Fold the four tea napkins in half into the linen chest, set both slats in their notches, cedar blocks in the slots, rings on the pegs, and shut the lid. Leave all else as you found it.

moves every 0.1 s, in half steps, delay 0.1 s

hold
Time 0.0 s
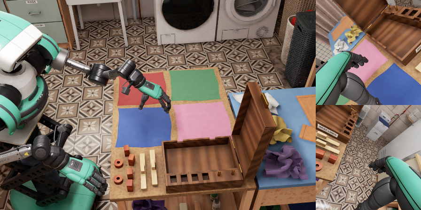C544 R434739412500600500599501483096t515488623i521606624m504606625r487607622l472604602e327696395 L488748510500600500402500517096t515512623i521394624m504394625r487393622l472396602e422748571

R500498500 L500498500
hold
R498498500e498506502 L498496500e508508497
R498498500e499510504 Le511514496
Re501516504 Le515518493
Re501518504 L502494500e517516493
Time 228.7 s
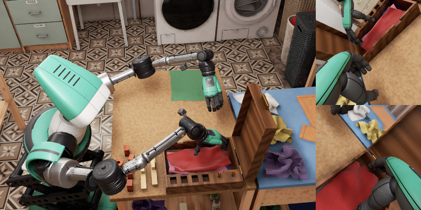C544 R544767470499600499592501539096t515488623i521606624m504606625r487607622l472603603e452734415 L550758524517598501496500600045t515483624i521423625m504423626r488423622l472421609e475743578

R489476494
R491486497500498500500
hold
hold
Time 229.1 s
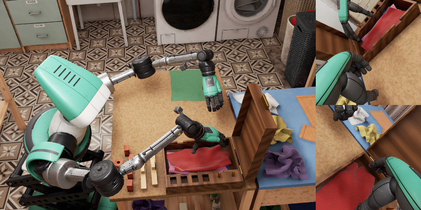C544 R541763469500600500591500541096t515488623i521606624m504606625r487607622l472603603e450732413 L550758524518598501496500600045t515483624i521423625m504423626r488423622l472421609e475743578

hold
R492498499500492500500t500505501i500490501m500494500r500494500l500495502
R484496501500484500500t500511501i500484501m500489500r500489500l500491504
R478496500500478500500t500512501i500485501m500488500r500488500l500489505
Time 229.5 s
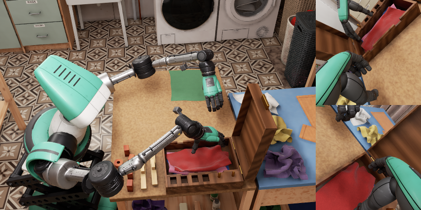C544 R540762469500600500589500545095t515491624i521599625m504603625r488603622l473598605e450733412 L550758524517598501496500600045t515483624i521423625m504423626r488423622l472421609e475744578

R474494501500474500500t500513500i500488500m500488500r500488500l500491503
R469494499500472500500t500512500i500494500m500488500r500488500l500494501
R467492500500470500500t500505500i500496500m500495500r500495500
R467494500500468500500t500505500m500495500r500496500
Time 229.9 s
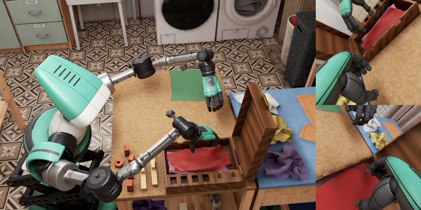C544 R534761469500600500578500563063t515508624i521584625m504586625r488586622l473585610e448735407 L550758524517598501496500600045t515483624i521423625m504423626r488423622l472421609e475744578

R465494500500466500500t500506500i500495500m500499500r500498500e496504487
R467494500500466500500t500501500i500499500m500498500
R467492500500468502500t500505500i500498500m500498500r500499500
R468496502500470502500t500499500i500502500
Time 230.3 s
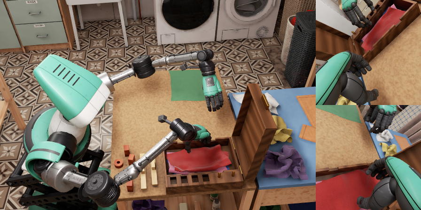C544 R528760469501600500562500578057t515511624i521581625m504585625r488584622l473585609e447736405 L550758524518598501496500600045t515483624i521423625m504423626r488423622l472421609e474743578

R472494501500472500500m500499500
R476494500500476500500
R480496500500482502500
R488496500500490502500
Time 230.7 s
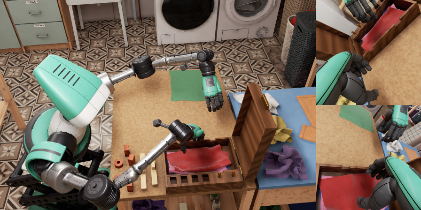C544 R522759469501600500545500589057t515511624i521583625m504583625r488584622l473585609e447738403 L550758524517598501496500600045t515483624i521423625m504423626r488423622l472421609e475743578

hold
hold
hold
B500502500
B498509500
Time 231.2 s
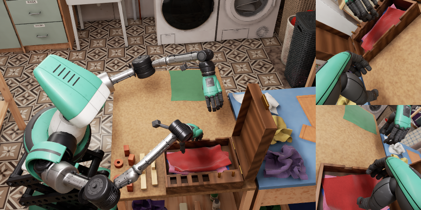C544 R521759469500600500543500590057t515511624i521583625m504583625r488584622l473585609e447739403 L550758524517598501496500600045t515483624i521423625m504423626r488423622l472421609e475743578

R500500502 B496519500
B493529499
B491539499
B490547500
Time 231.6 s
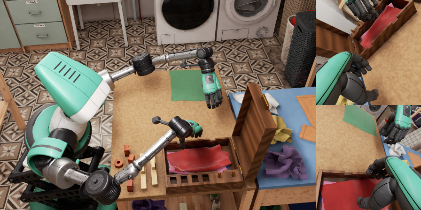C544 R521759476500600501544499590057t515511624i521583625m504583625r488584622l473585609e447739411 L550758531517598501496500600045t515483624i521423625m504423626r488423622l472421609e474743585

B489552500
B488557499
B487560499
B487561500
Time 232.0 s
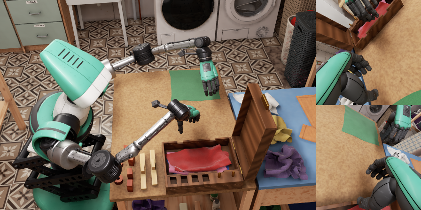C544 R520759501500600500544500590057t515511624i521583625m504583625r488584622l473585609e446739439 L549758556517598501496500600045t515483624i521423625m504423626r488423622l472421609e473743613

B486560500
B487557499
B489552499
B491545500
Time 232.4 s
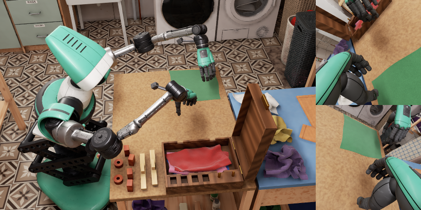C544 R519759524500600500544500590057t515511624i521583625m504583625r488584622l473585609e445739458 L548758579517598500496500600045t515483624i521423625m504423626r488423622l472421609e473743632

B492537500
B493528500
B496518500
B498508500
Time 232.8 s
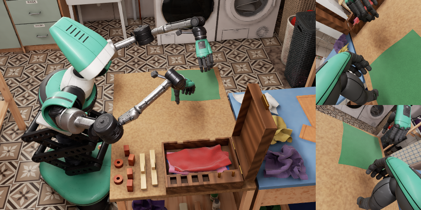C544 R518759540500600500544500590057t515511624i521583625m504583625r488584622l473585609e444739475 L548758596517598500497500600045t515483624i521423625m504423626r488423622l472421609e472743649

hold
hold
hold
hold
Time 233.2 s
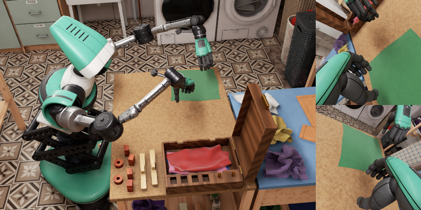C544 R518759542500600500544500590057t515511624i521583625m504583625r488584622l473585609e444739477 L547758597517598501497500600045t515483624i521423625m504423626r488423622l472421609e472743651

hold
hold
hold
R499502516500496500500t500501500i500499500m500499500r500499500l500499500 L502506500t500506500i500495500m500494500r500494500l500496500
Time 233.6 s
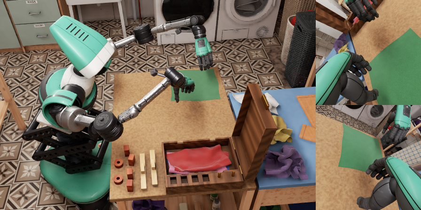C544 R518759542500600500544500590057t515511624i521583625m504583625r488584622l473585609e444739477 L547758597517598501497500600045t515483624i521423625m504423626r488423622l472421609e472743651

R501504536500490500500 L504512499500500502500
R501506551500486498500r500499500 L506518499m500496500l500496500
R500508557500486498500 L506520497499502504500l500497500
R501508561500484498500 L506524497
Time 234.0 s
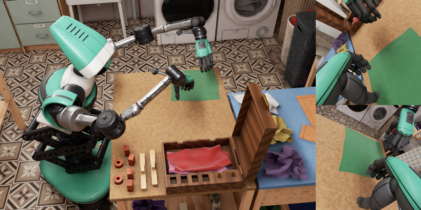C544 R518760548500600500538500592056t515511624i521582625m504583625r488583622l473584609e446739481 L548760597516599501497500600055t515488624i521418625m504418626r487418622l472417609e472744650

R502508567500482500500 L508526497499500504500
R501510573500480500500e525496558 L508528497501500504500
R501510575500480498500 L508528497501502504500
R501510575499480496500 L508528497501502504500
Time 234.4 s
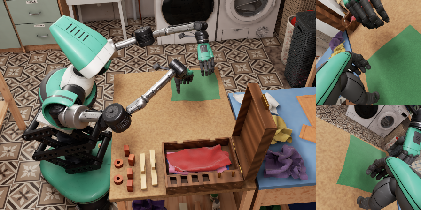C544 R519762564501600500524500597056t515511624i521582625m504582625r488583622l473584609e453739494 L550767596513599500497500600056t515489624i521418625m504418626r487417622l472415609e474747647

R500514577500480498500 L509528496499500504500
R501526573500480500500 L509528496499500504500
R504534568500482500500 L509528496499502504500
R505536562500484498500e507508562 L508528497501502504500
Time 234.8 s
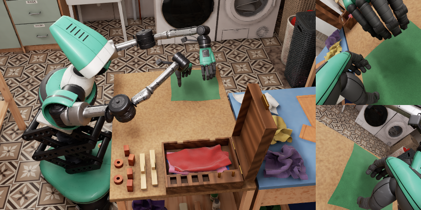C544 R519767580501600500510500600056t515511624i521582625m504582625r488583622l473584609e456742509 L552773595510600499498501600056t515489624i521418625m504418626r487417622l472415609e475749644

R503536558500486498500e503500558 L507528495501500504500
R502538546500490500500e501506549 L506524497501500504500
R503540536502494500500e501516530 L506520497
R500544522500496498500 L506520497500500502500
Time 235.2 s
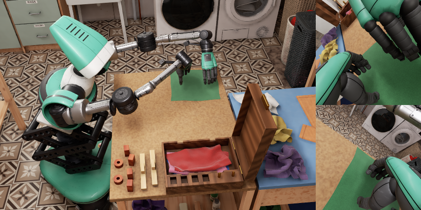C544 R520775591501600500501500600056t515511624i521582625m504582625r488583622l473584609e457743520 L553778594507600500499501600056t515489624i521418625m504418626r487417622l472415609e476750640

R501538514 L506516497498500502500
R499522508 L502508498
R498506502502500500500
hold
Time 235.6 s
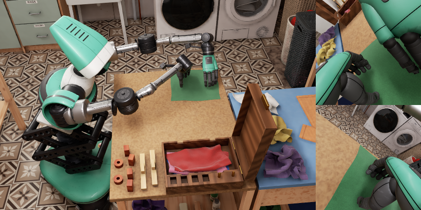C544 R520782594502600500499500600056t515511624i521582625m504582625r488583622l473584609e457746520 L554782594505600499499501600056t515489624i521418625m504418626r487417622l472415609e477751639

hold
hold
hold
R498498502 L500498502
L501498504
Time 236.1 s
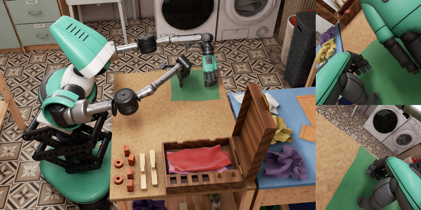C544 R520781594502600500499500600056t515511624i521582625m504582625r488583622l473584609e457746520 L554781594505600499499501600056t515489624i521418625m504418626r487417622l472415609e477751639

hold
hold
hold
R500502500 L498502500
R500506500 L498504500
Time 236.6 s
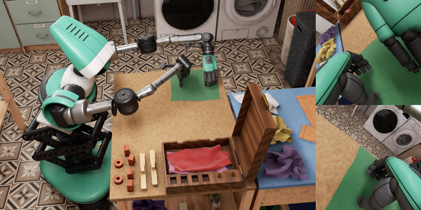C544 R520781594502600500499500600056t515511624i521582625m504582625r488583622l473584609e458746520 L554781594505600499499501600056t515489624i521418625m504418626r487417622l472415609e477751639

R498508500 L500506500
R498508500 L500506500
R500508500 L498506500
R500508500 L498506500
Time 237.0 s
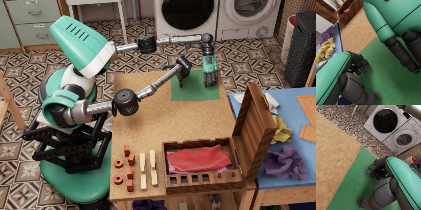C544 R520783594502600500499500600056t515511624i521582625m504582625r488583622l473584609e458747520 L554783594506600499499501600056t515489624i521418625m504418626r487417622l472415609e477752640

hold
hold
hold
hold
R500500500
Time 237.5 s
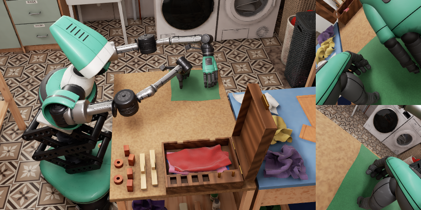C544 R520784594502600500499500600056t515511624i521582625m504582625r488583622l473584609e458748520 L554784594505600499499501600056t515489624i521418625m504418626r487417622l472415609e477753640

L500500500
R500502500 L500502500
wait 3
R498500500 L498500500
hold
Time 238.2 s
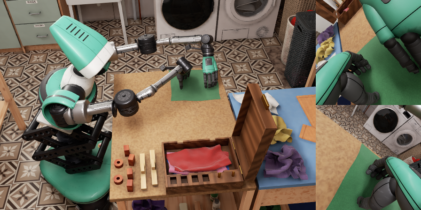C544 R520784594502600500499500600056t515511624i521582625m504582625r488583622l473584609e458748520 L554784595505600499499501600056t515489624i521418625m504418626r487417622l472415609e477753640

hold
hold
R500500500 L500500500
R500502500 L500502500
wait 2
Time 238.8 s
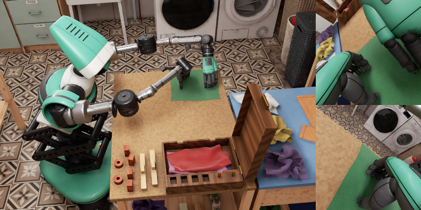C544 R520785594502600500499500600056t515511624i521582625m504582625r488583622l473584609e458748520 L554784595506600499499501600056t515489624i521418625m504418626r487417622l472415609e477753640

hold
hold
R500500500 Lt501499500
hold
Li499500501
R498500500
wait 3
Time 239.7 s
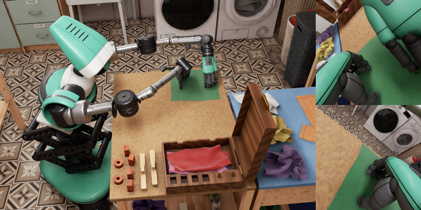C544 R520785594502600500499500600056t515511624i521582625m504582625r488583622l473584609e458748519 L554784594505600498499502600055t515488624i521419626m504418626r487417622l472415609e477753640

R500502500 L500502500i500499500
Li500499499
Li500498499
hold
Lt500501500i500499500
Rt500503500i500497500m500497500r500497500l500498500 Lt500497500i500503500m500503500r500503500l500503500
Rt500505500i500495500m500495500r500495500l500496500 Lt500495500i500505500m500505500r500505500l500506500
Rm500495500r500495500 Li500505500m500505500r500505500
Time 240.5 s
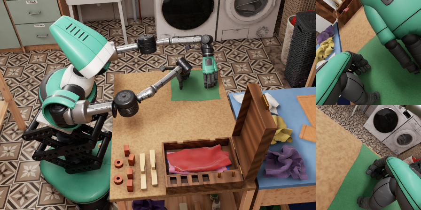C544 R520785594502600500499500600055t515512624i521582625m504582625r488582622l473584609e458748519 L554784594505600499499501600055t515488624i521417625m504418626r488418622l472416609e477753640

Rt500505500i500495500m500495500r500495500l500496500 Lt500495500i500505500m500505500r500505500l500505500
Ri500495500m500495500r500495500l500496500 Li500505500m500505500r500506500l500506500
Rt500504500i500495500m500495500r500495500l500496500 Lt500496500m500505500r500506500l500506500
Rt500505500i500495500m500495500r500495500l500496500 Lt500496500i500505500m500506500r500506500l500505500
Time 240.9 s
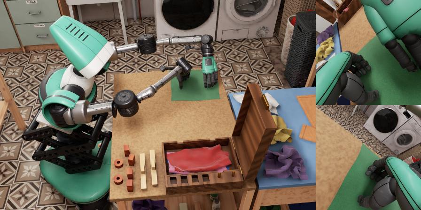C544 R520785594502600500499500600046t515515624i521578625m504574625r488575622l473578609e458748519 L554784594506600499499501600045t515484624i521422625m504426626r488426622l472424609e477753640

Rt500505500i500495500m500495500r500495500l500496500 Lt500495500m500505500r500506500l500505500
Rt500505500i500494500m500495500r500495500l500496500 Lt500495500i500505500m500506500r500506500l500505500
Rt500505500i500494500m500495500r500495500l500496500 Lt500495500i500505500m500506500r500506500l500505500
Rt500506500i500493500m500495500r500495500l500496500 Lt500494500i500505500m500506500r500506499l500505500
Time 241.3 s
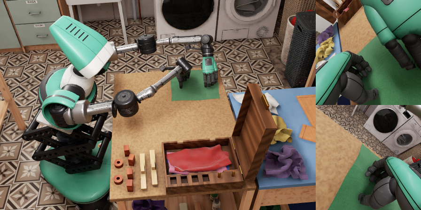C544 R520785595502600501499499600037t515519625i521575626m504568625r488569622l473573609e458748519 L554784594506600499499501600037t515481625i521426625m504433626r488434622l472431609e477753640

Rt500506500i500493500m500495500r500495500l500495500 Lt500494500i500505500m500506500r500506499l500505500
Rt500506500i500492499m500495500r500495500l500495500 Lt500494500i500506500m500506500r500506500l500505500
Rt500506500i500491499m500495500r500495500l500495500 Lt500493500i500506500m500506500l500505500
R502504498498500500500t500506500i500491499m500495500r500495500l500495500 Lt500493500i500507500m500506500r500505500l500505500
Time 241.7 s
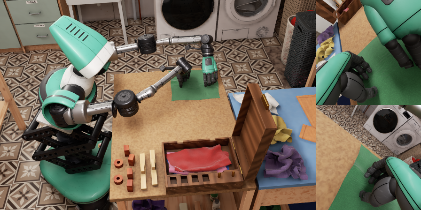C544 R520785595502600501499499600025t515526625i521570626m504562625r488562622l473567609e458748519 L554784594506600499499501600025t515475625i521429626m504441626r488441622l472437609e477753640

Rt500506500i500493500m500495500r500495500l500495500 Lt500493499i500508499m500506499r500505500l500505500
Rt500507500i500494500m500495500r500495500l500494500 Lt500493499i500509499m500506499r500505500l500505500
Rt500508500i500493500m500495500r500495500l500494500 Lt500494500i500509499m500505500r500505500l500505500
Rt500507499i500492499m500495500r500495500l500494500 Lm500505500r500506500l500505500
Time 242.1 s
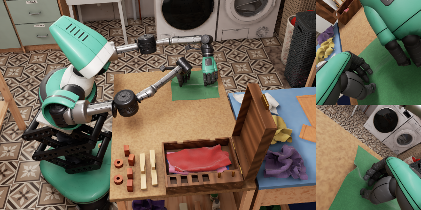C544 R520785594502600500499500600013t515532625i521564626m504556626r488557622l473561609e458748520 L554784594506600498499502600012t515468624i521434626m504448625r487446622l472443609e477753640

Rt500508499i500497499m500495500r500495500l500494500 Lt500496500i500501499m500504500r500505500l500505500
Rt500509499m500494500r500494500l500494500 Lt500495500m500503500l501505500
Rt500506499l500494500 Lt500494500
Rt500507498i500494499m500499499 Lt500495500
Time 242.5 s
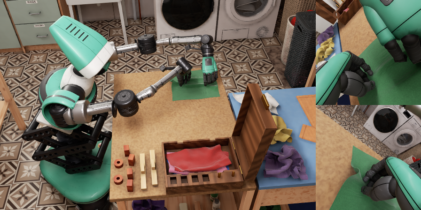C544 R520785594502600500499500600002t515537625i521560626m504549626r488549622l472552610e458748520 L554784594506600499499501600002t515462625i521436625m504453626r487453622l472450609e477753640

Rt501511496i500491498m500499498 Lt500493499
Lt500493499
Rm500498499r500499500 Lt500493499
R500502498 Lt500495498i500501500m500502499r500497500l500497500
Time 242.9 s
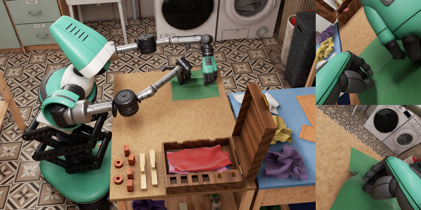C544 R520785595502600500499500600000t516542624i522556625m504548625r488547622l472549610e458748520 L554784595506600499499501600000t515459625i521436625m504452626r487453622l473451609e477753640

Lt501491496i500504499m500504498r500498500l500498500
Lt501490496i500505499
hold
hold
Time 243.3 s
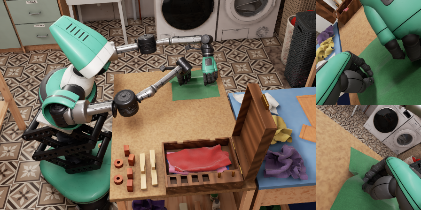C544 R520785594502600500499500600000t516542624i522556625m504548625r488547622l472549610e458748520 L554784594505600499499501600000t516453623i521438625m504454625r487451622l473449609e477753640

hold
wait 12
Rt501511496i499492498m500497499 L500498500t500493497i500504498m501502498
R500500498t501515494i499491497m500496498 L500492500t500490495i500506498m501503498
R500496498i499491497 L500486500t500490495
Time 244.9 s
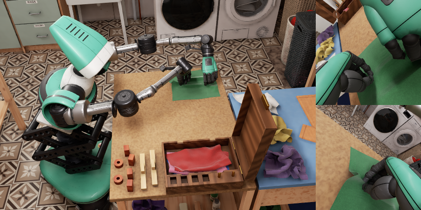C544 R520785594502600500499500600000t516542624i522556625m504548625r488547622l472549610e458748520 L554784595505600499499501600000t517450622i521439625m504455625r487451622l473449609e477753640

R500494498t501515494i499490496 L500482498
hold
hold
Lm500499499r500498500l500498500
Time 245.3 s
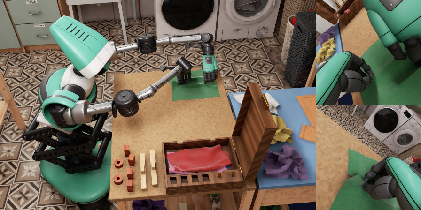C544 R520784594502600500499500600000t515544623i521555625m504547624r488547622l472549610e458748520 L554782594505600499499501600000t517449621i521439625m504455624r487451622l473449609e477752639

hold
L498498500
Lt499496499i500504499m500499500
R500498500 L500496500t499501501i500502500m500498501
R500496500 L500490500t499509502i500497500m500492502r500494501l498494501
